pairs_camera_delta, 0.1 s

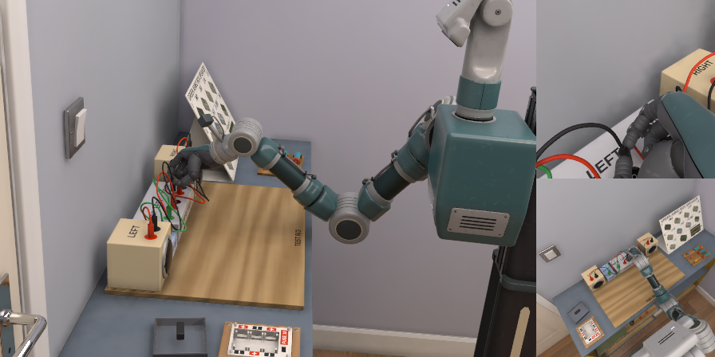R -231 15 1678, -60 80 -2, -50 -37 78, 2, tips 17 34 106, 19 57 108, 7 45 63, -10 43 56, -22 42 51. Base. Camera 776, 6 -92 -38

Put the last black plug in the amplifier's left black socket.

position x=+0 y=+0 z=+0 rotation rx=+0.1 ry=+0.0 rz=+0.0 grip=-2 thumb thumb_x=+1 thumb_y=+3 thumb_z=-2 index index_x=+1 index_y=-5 index_z=-2 middle middle_x=+0 middle_y=+0 middle_z=+1 ring ring_x=+0 ring_y=+0 ring_z=+0 little little_x=+0 little_y=+0 little_z=+1 | base forward=+0 left=+0 turn_left=+0.0
